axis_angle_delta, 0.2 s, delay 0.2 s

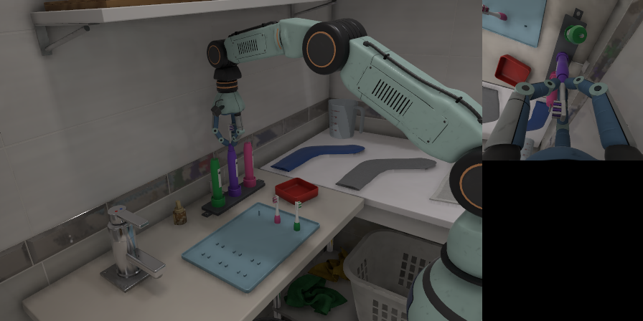R 644 -70 186, -1 2 -100, 99 -16 -1, 6, tips 0 -12 145, 11 6 145, -7 4 144. Base. Camera -75 696 573, 61 -69 -39, -76 -65 -6

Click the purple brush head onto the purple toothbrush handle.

position: 0.0 0.0 0.4; rotation: 0.00 0.00 -1.00 8.1; gripper: 1.2; thumb: 0.0 2.1 -1.3; index: -2.2 -1.8 -1.8; middle: 2.0 -1.3 -1.5
base: 0.0 0.0 0.0
